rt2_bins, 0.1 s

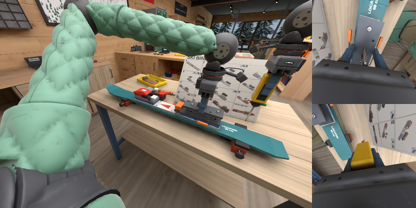R 666 -106 1049, 0 0 -100, 100 0 0, 42. L 538 75 978, 0 0 -100, -100 0 0, 55. Base. Camera 136 48 1223, 70 45 -55, 54 -84 0

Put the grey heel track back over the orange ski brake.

0 128 128 128 128 128 128 181 128 128 126 128 128 128 150 128 128 128
